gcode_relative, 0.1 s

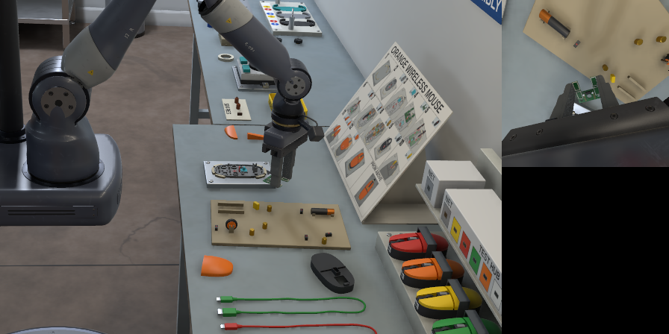R 514 -10 873, 0 -1 -100, -65 -76 1, 38. Base. Camera 176 -1511 1697, 16 87 -46, 99 -14 8

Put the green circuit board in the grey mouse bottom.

G91 G1 X-5.6 Y20.4 Z1.1 A-0.1 B-0.1 C6.3 S31.9
